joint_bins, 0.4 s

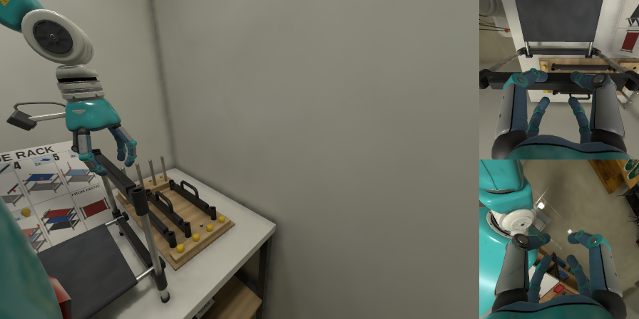R joints 145 65 -18 114 21 112 144, -81 -306 709, -1 -19 -98, -100 0 1, 40, tips 0 -27 123, 27 0 123, 0 27 123, -27 0 123. L joints 31 129 -67 138 -83 41 157, 213 492 287, 7 -1 -100, -72 70 -6, 50, tips 0 32 123, 32 0 123, 0 -32 123, -31 0 123. Torso joints 609. Base. Head 43 23. Camera 143 63 439, 67 63 -39, 68 -73 0

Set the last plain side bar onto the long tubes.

128 128 128 128 128 128 128 82 128 128 128 128 128 128 128 128 128 128 128 128 142 134 135 119 162 145 69 102 128 128 128 128 128 128 128 128 128 128 128 128 128 128 128 128 128 128
